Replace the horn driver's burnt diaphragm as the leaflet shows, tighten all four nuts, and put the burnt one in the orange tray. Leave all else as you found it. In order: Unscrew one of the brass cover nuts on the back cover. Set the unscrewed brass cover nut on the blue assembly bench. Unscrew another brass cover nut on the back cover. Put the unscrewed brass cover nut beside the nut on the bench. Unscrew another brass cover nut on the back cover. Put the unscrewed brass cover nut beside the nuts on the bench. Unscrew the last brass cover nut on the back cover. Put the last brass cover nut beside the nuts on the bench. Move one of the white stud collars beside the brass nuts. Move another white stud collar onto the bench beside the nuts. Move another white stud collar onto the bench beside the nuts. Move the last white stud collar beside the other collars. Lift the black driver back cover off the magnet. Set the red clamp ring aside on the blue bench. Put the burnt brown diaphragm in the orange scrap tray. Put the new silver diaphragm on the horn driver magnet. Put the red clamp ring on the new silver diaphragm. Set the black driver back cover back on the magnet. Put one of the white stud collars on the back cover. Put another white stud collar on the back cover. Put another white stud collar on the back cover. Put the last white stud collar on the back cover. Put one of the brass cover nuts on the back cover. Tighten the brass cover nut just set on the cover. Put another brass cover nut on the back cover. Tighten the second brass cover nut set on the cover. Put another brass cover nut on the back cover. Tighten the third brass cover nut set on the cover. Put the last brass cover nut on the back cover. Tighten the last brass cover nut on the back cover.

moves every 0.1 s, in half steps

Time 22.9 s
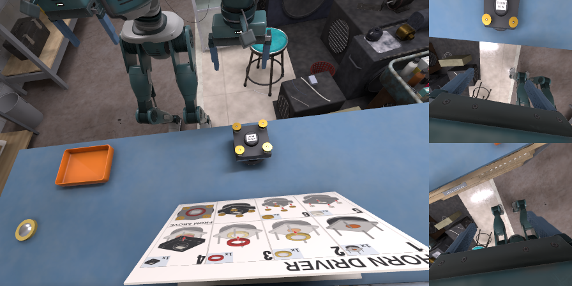C563 R411585376500600499400501509110e337544386 L506600355500600499401500510110e532546426

hold
B503502504
B511506515
B522512530
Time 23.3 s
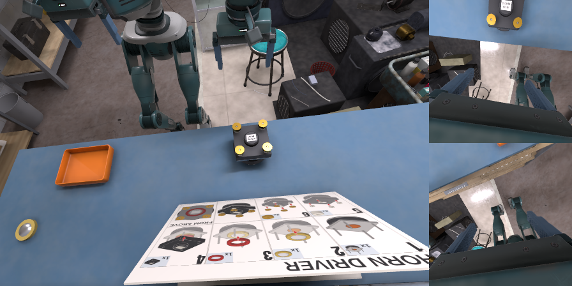C563 R413585375501600499400501508110e339544383 L509600355500600499400500508110e534546426

B532519544
B540525556
B545529565
B549531571
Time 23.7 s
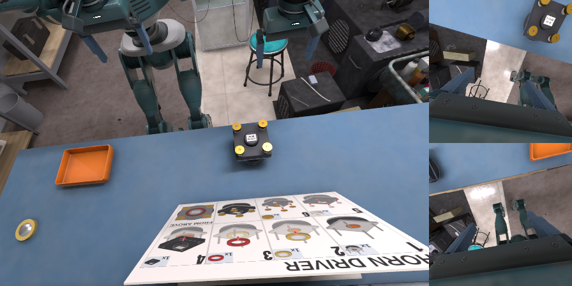C563 R440585357501600499401501489110e362544357 L538600356500600499401500490110e547546430

B551532573
B550532572
B547530567
B542526559
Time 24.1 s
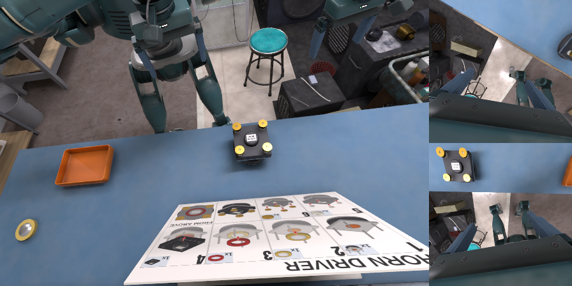C563 R475585345501600499405500468110e398544327 L570601364500600499405500469110e564546438

B534521549
B525516537
B515509522
hold
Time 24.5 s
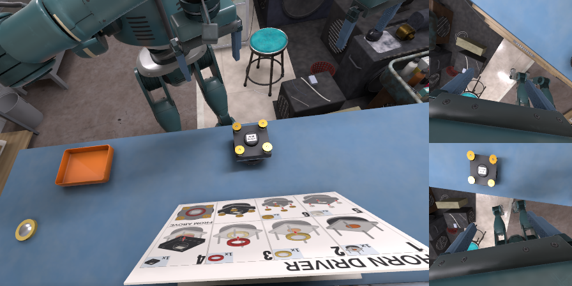C563 R491585342500600500409500460110e421543315 L584601370500600499408500460110e572546445

hold
hold
hold
hold
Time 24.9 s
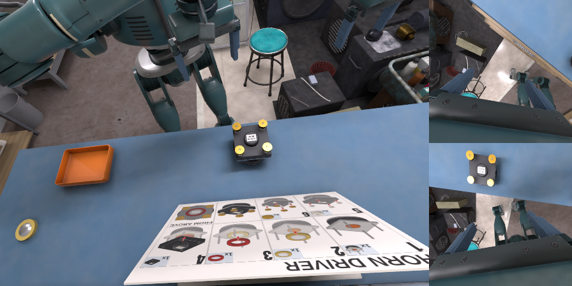C563 R490585342501600499408500460110e420543315 L584600370500600499408500460110e572546444

hold
hold
R490506490500504500462
R477512478500508500500
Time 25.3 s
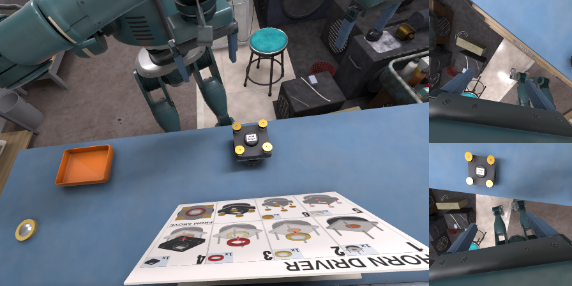C563 R489586341501600499408500461105e420544314 L584600370500600499408500460110e572546444

R457520460500512500500
R439528444501516502500
R425536430501518502500
R418540425500516500500
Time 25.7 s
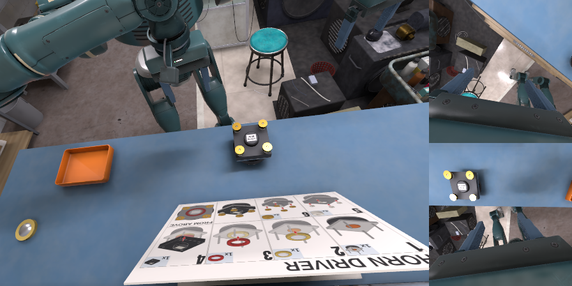C563 R475593328501600500404501473072e405549309 L584600370500600499408500460110e572546444

R414542423500516500500e399530487
R415542420500518503500
R417540423500518503500
R418540425501516502500
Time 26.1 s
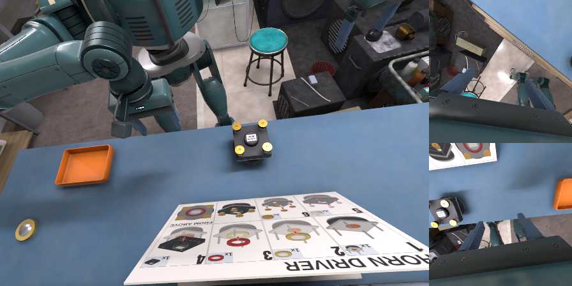C563 R456602311500600500401500485072e384556308 L584600370500600499408500460110e572546444

R429534434500514500500
R444526447498512501500
R463518463498508501500
R475512476
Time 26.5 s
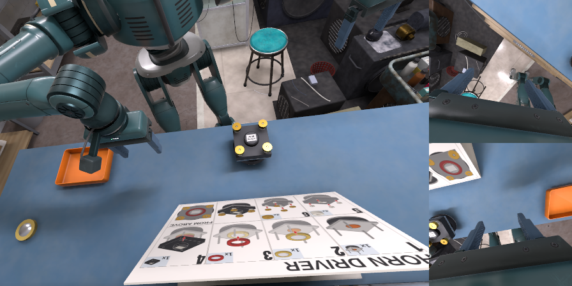C563 R445607300500600500400500493072e372561310 L584600370500600499408500460110e572546444

R487506487500502500500
hold
R500500500
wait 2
L501500502
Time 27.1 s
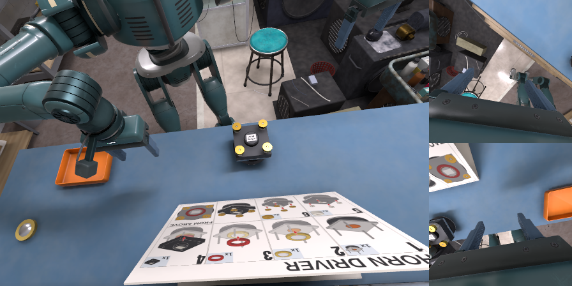C563 R444607299500600500400500493072e370562310 L584600370500600499408500460110e572546444

L505502503497504500500
L508504507497508500500
L513506510496510501500e501512514
L516508513494514499500e501516520
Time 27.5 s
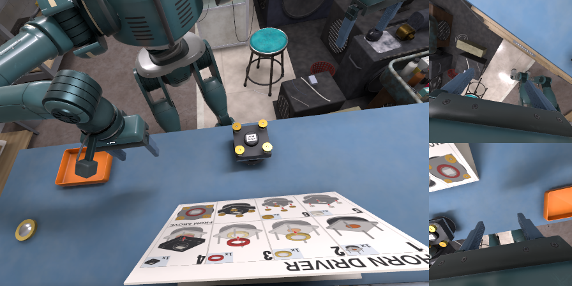C563 R444607299500600500400500493072e370562310 L585601371500600497406499465110e572548447

L519510513492518499500e502526524
L519514513492522499500e503534526
L517518512490528498500e503540526
L515524509489532499500e505548525
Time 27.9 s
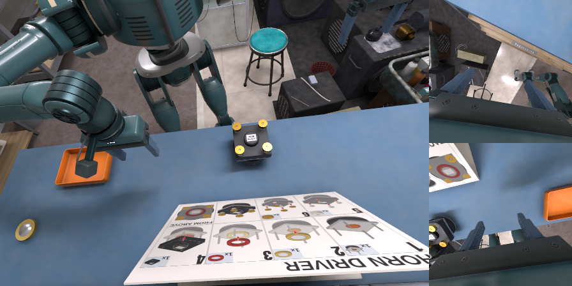C563 R444607299500600500400500493072e370562310 L589604374500600491402498481110e573555452

L513528503486538499500e505556522
L511532494486542496500e505564516
L503536485485546494500e507566505
L496536473484554493500e507570497
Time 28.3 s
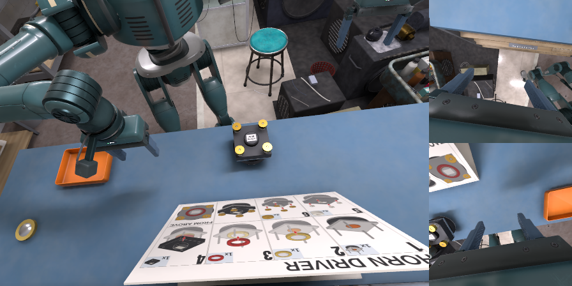C563 R444607299500600500400500493072e370562310 L592611373498598480401500512110e574569456

L487534459482558491500e509572485
L480534447483562488500e507572477
L469526430479568484500e507570461
L459518417479572481500e507564448
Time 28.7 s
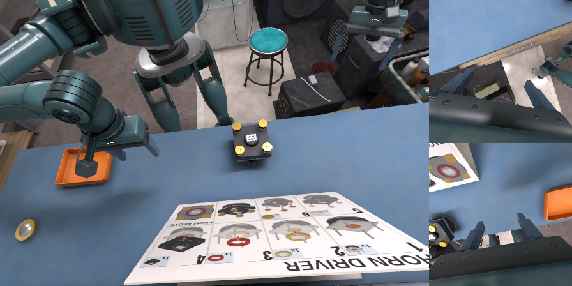C563 R444607300500600500400500493072e370562310 L587617362494595468418513555110e575584450

L449508408478576476500e507556435
L436500405481578477500e505546427
L418502415486578483500e503534418
L402502427494578489500e502520416
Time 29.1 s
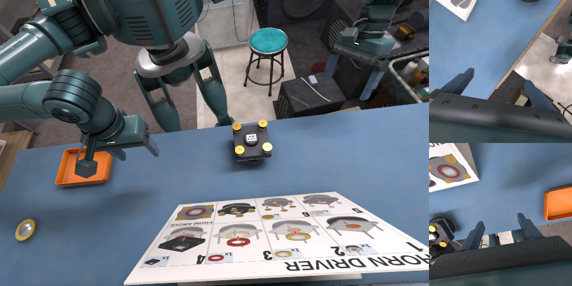C563 R444607299500600500400500493072e370562310 L573619342488591461464532588110e576595434

L394500436498578491500e499508410
L395492443498578488500e497496410
R500500500 L399486451497578484500e494486413
L403482460499576483500e489476411
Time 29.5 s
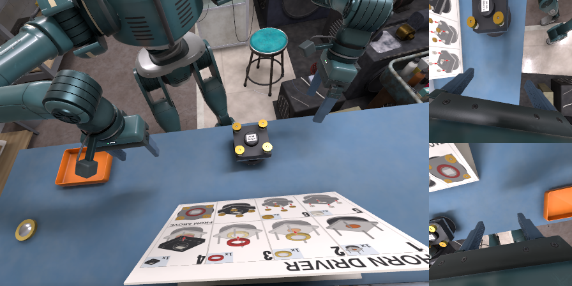C563 R444607299500600500400500493072e370562310 L550617330476593471522534591110e575594414

L411482472503572482500e487468418
L421480482505568481500e485462424
L430480487505564481500e483456431
L444482491505558481500e481454438
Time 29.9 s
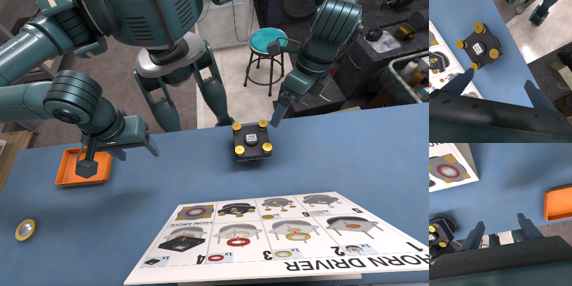C563 R444607300500600500400500493072e370562310 L533613325480597486569524568110e572586397

L453482497505552481500e480456447
L463484499505546481500e482460458
L472486500506538482500e483458463
Re501496502 L477488500506532485500e483464470
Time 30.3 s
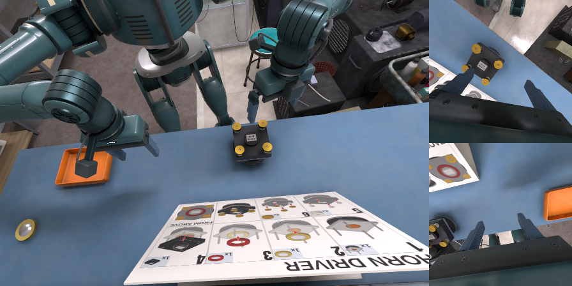C563 R444607300500600500400500493072e370562310 L524610325491600496591510540110e568577388

L483488501504526486500e484474474
R500496500500500500500e498488501 L488488502504518489500e489476483
R498502501e502504499 L494496502504512492500e490484490
L497498500502506496500
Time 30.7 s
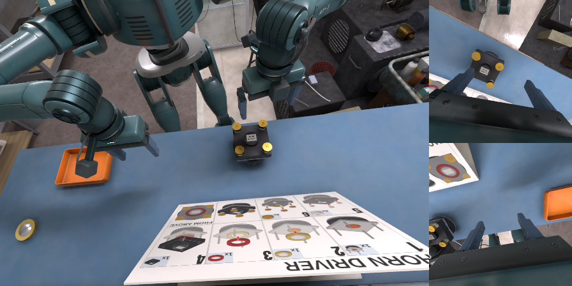C563 R444607300500600500400500493072e370561310 L521608325500600500597500525110e565572383

hold
hold
L500502500500500500460
L500510500500502500460
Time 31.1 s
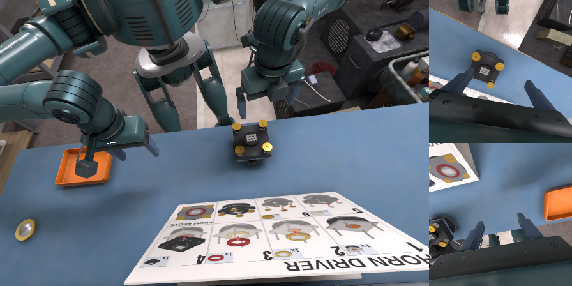C563 R444607300500600500400500493072e370561310 L521608325500600500597500525107e565572383

L497520500500502500460
L497534500500500500460
L497542500500502500460
L497536500498502501460
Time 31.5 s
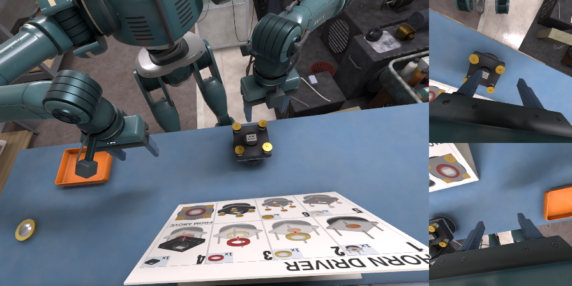C563 R444607300500600500400500493072e370561310 L521615325500600500597500523071e565575383

L497524500498500501462
L498514501500500500500
L500508500
hold
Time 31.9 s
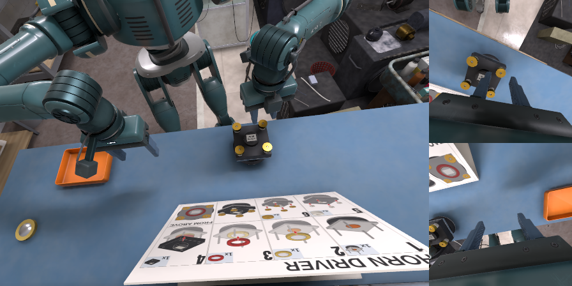C563 R444607300500600500400500493072e370561310 L520618325500600500597500523040e565577384

hold
hold
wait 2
L501518502
L501534502498500501500
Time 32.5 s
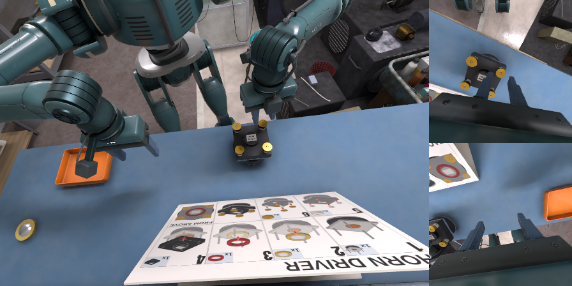C563 R444607300500600500400500493072e370561310 L520619325500600500597500523033e565578384

L501536502
L500526503
L498516501
L499508498
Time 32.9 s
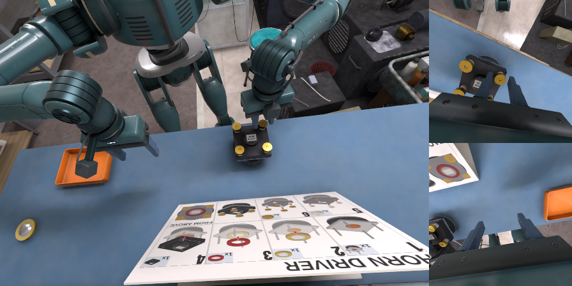C563 R444607300500600500400500493072e370561310 L520626326500600499597501523033e566581385

hold
L500502500
hold
hold
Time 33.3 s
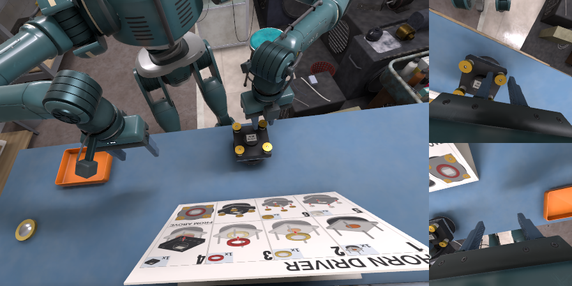C563 R444607300500600500400500493072e370561310 L520626325499600499597501523033e566581385

L500500500500500500482
hold
hold
hold
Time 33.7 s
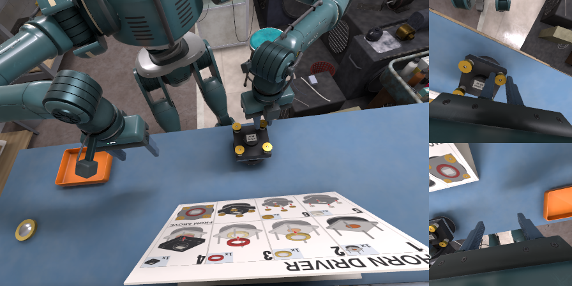C563 R444607300500600500400500493072e370561310 L520626325500600499597501523023e566581385

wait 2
L500500500500500500490
L500500500500492500500
L500498500500454500500e501496502
L500498500500412500500
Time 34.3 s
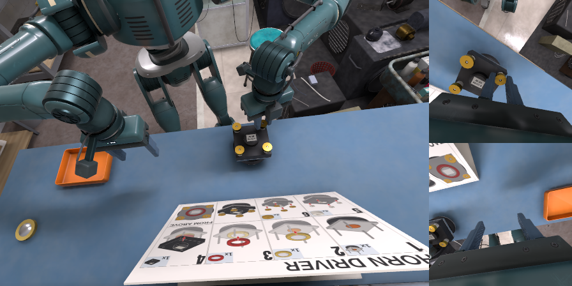C563 R444607299500600500400500493072e370561310 L520626325500600499593501537023e566581385

L500498500500392500500
L500500500500388500500e500502500
L500500500500386500500
L500500500500388500500
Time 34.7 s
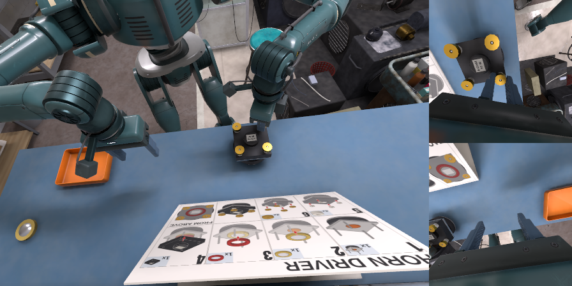C563 R444607300500600500400500493072e370561310 L520626325500600499526501596022e566581385

L500500500500388500500e500500500
L500500500500388500500
L500500500500388500500
L500500500500388500500
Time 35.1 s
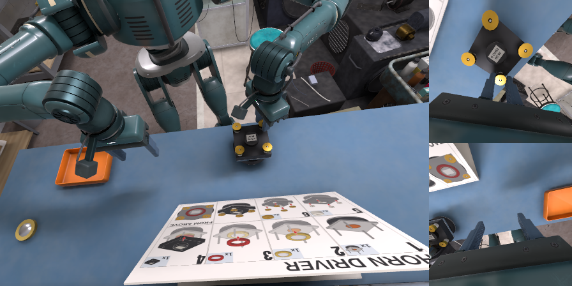C563 R444607299500600500400500493072e370561310 L520626325500600499456501590022e566582385

L500500500500386500500e500500500
L500500503500388500500
L500500503500388500500
L498500501500388500500
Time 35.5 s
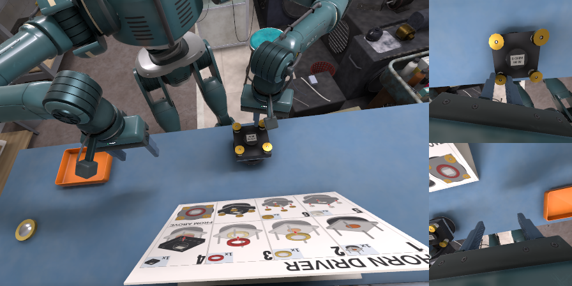C563 R444607299500600500400500493072e370561310 L520626325500600499401500516022e565583385

L498500501500388500500
L498500501500388500500e501500502
R500500500 L498500501500388500500
L498500501498390501500
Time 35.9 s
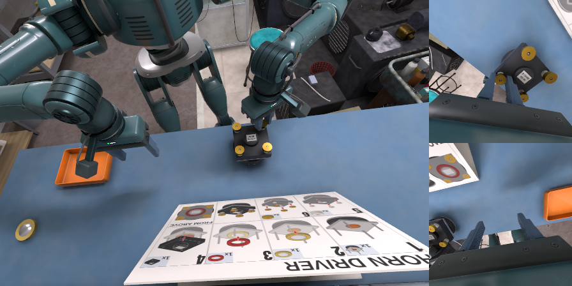C563 R444607299500600500400500493072e370561310 L521626325500600499422500438022e565583384

L498500501498388501500
L498500501500386500500e500502500
L498500501501388502500
L498500501498388501500
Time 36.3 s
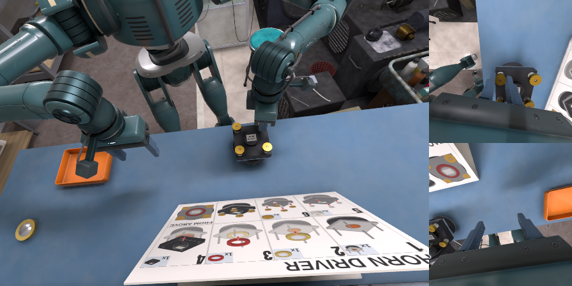C563 R444607299500600500400500493072e370561310 L521626325500600499494499400022e565584385

L498500501500388500500
L498500501500396500500
L498500501500434500500
L498500501500476500500
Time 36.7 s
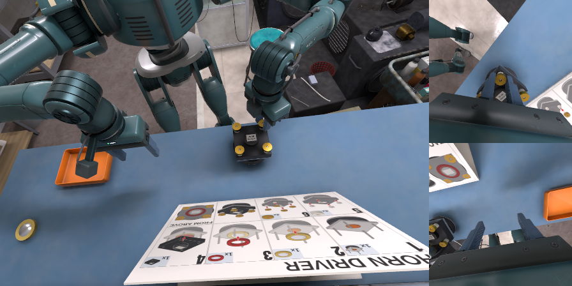C563 R444607299500600500400500493072e370561310 L521626325500600499552499415022e565586384

hold
hold
L498500501500500500510
L498500501500500500509e503490500
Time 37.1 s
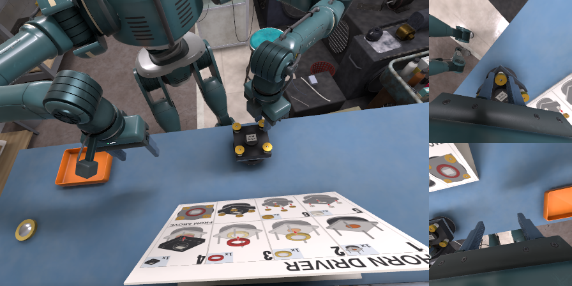C563 R444607300500600500400500493072e370561310 L520626326500600499553499415031e565586384

Le503494503
hold
L499500498498526501500
L500500500500570500500
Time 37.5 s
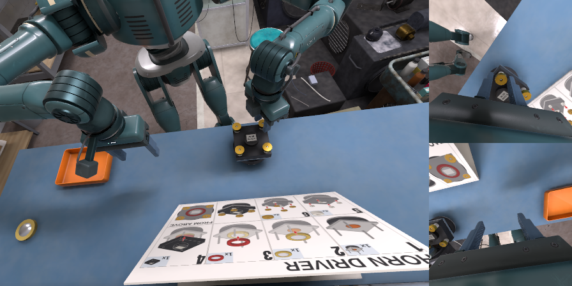C563 R444607300500600500400500493072e370561310 L520626326500600499540499408031e565585385

L502498499500600500500
L502500499500610500500
L500500500500610500500e503490500
L500500500500610500500
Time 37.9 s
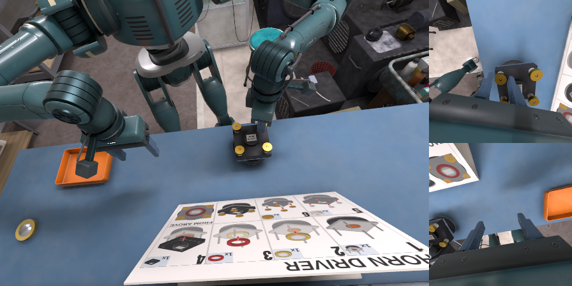C563 R444607300500600500400500493072e370561310 L520626325500600499460499408031e565584385

L500500500500612500500
L500500500500612500500
L500500500502612499500
L500500500502612499500e501492502
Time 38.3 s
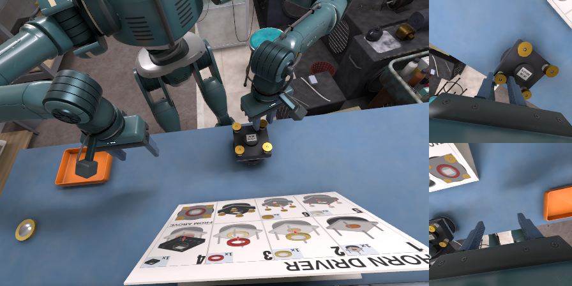C563 R444607300500600500400500493072e370561310 L520626325500600499409499458031e565584385

L500500500500612500500
L500500500500612500500
L500502500500610500500
L500500500500610500500
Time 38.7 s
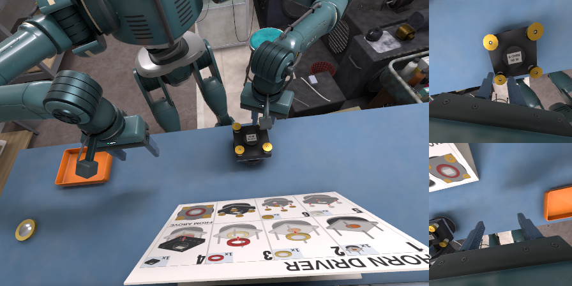C563 R444607299500600500400500493072e370561310 L520626325500600499412500548031e565583385

L500500500500612500500e502488499
L500500500500612500500
L500498500500610500500
L500498500500610500500
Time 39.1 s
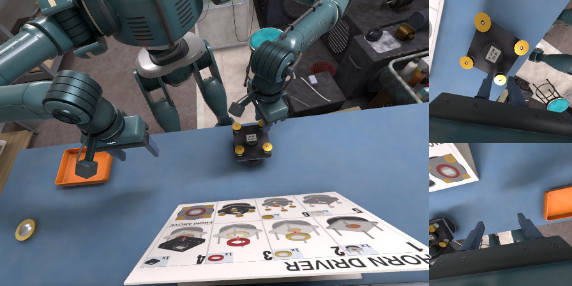C563 R444607299500600500400500493072e370561310 L520626325500600499476501597031e566581385

L500500500500612500500
L500500500500612500500
L500500500500610500500e503494503
L500500500500610500500
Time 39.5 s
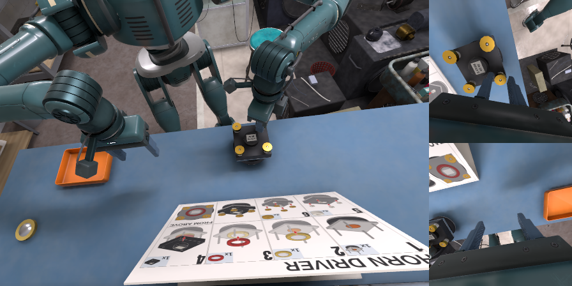C563 R444607299500600500400500493072e370561310 L520626325500600500555501583031e566581385

L500500500500612500500
L500502500500612500500
L500500500498610501500
L500500500498612501500e504494505
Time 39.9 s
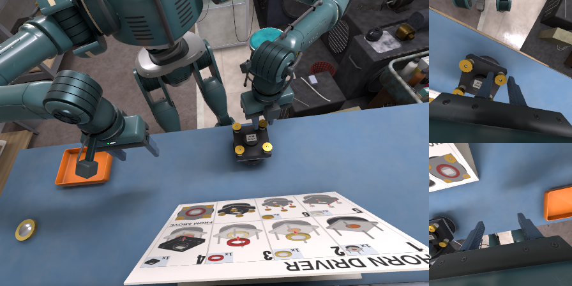C563 R444607299500600500400500493072e370561310 L520626325500600499597501525031e566581385

L500500500500598500500
L500500500500572500500
L500500500500542500484
hold
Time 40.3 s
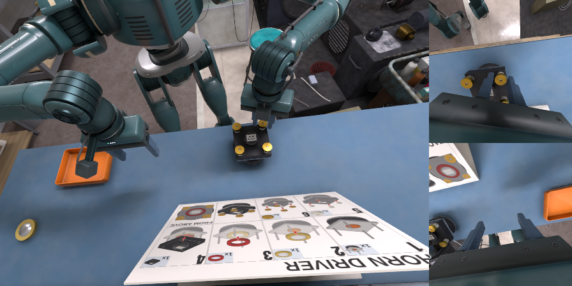C563 R444607299500600500400500493072e370561310 L520626325499600499595500470029e566580385

hold
L500500500500500500500
hold
hold
L500500500500474500492
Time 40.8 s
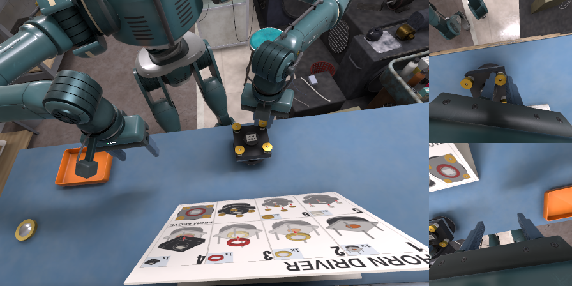C563 R444607299500600500400500493072e370561310 L520626325500600499595500468022e566580385

L500500500500430500500
L500500500500400500500e501500502
L500500500500388500500
L500500500500386500500
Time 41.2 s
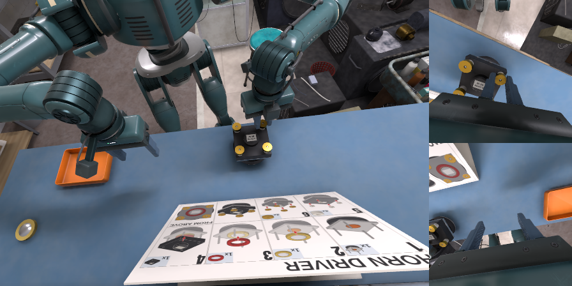C563 R444607300500600500400500493072e370561310 L520626325500600499597501522022e566580385

L500500500500386500500
L500500500500386500500e501500502
L500500500500388500500
L500500500500388500500
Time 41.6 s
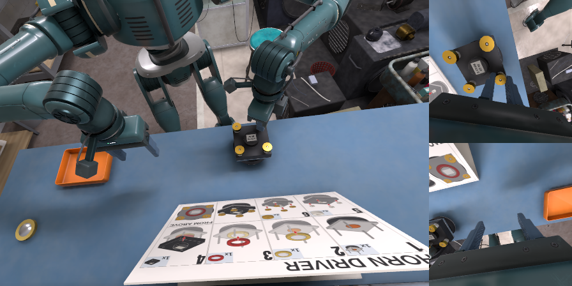C563 R444607299500600500400500493072e370561310 L520626325500600499538501592022e566581385

L500500500500386500500
L500500500500386500500e500498500
L500500500500388500500
L500500500500386500500
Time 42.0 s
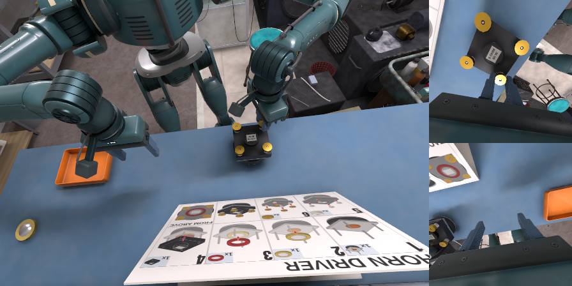C563 R444607299500600500400500493072e370561310 L520626325500600499456501590022e566581385

L500500500500386500500
L498500501500386500500
L498500501500388500500e503500503
L498500501500388500500
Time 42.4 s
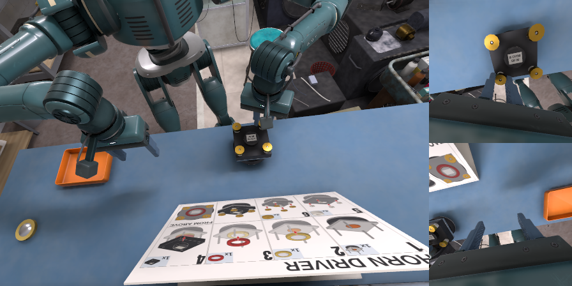C563 R444607299500600500400500493072e370561310 L520626325500600499407500537022e565583385

L498500501500386500500
L498500501500386500500
L498500501500386500500e501502502
L498500501500388500500
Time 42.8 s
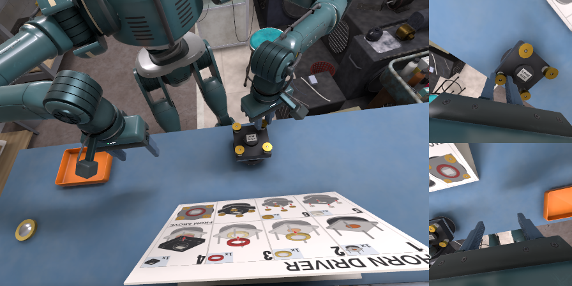C563 R444607299500600500400500493072e370561310 L520626325500600499411500454022e565583384

L498500501498388501500
L498500501498386501500
L498500501500388500500e499500498
L498500501500386500500
